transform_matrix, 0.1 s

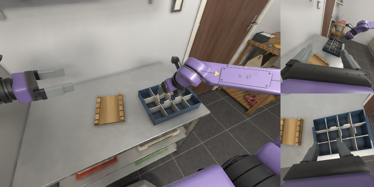R 461 -271 192, 49 4 -87, 7 -100 -1, 60. L 499 120 338, 34 -91 -25, -93 -35 3, 94. Base. Camera 125 -26 605, 64 -22 -74, -32 -95 0
right matrix: 0.867 0.069 0.494 0.461 0.058 -0.998 0.039 -0.271 0.495 -0.005 -0.869 0.192; gripper: 0.060
left matrix: 0.117 -0.935 0.335 0.499 -0.228 -0.354 -0.907 0.120 0.967 0.030 -0.255 0.338; gripper: 0.094
base: 0.000 0.000 0.000

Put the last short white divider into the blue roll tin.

right matrix: 0.871 0.069 0.487 0.453 0.059 -0.998 0.036 -0.272 0.488 -0.003 -0.873 0.215
left matrix: 0.117 -0.934 0.337 0.500 -0.228 -0.355 -0.906 0.120 0.966 0.030 -0.255 0.338
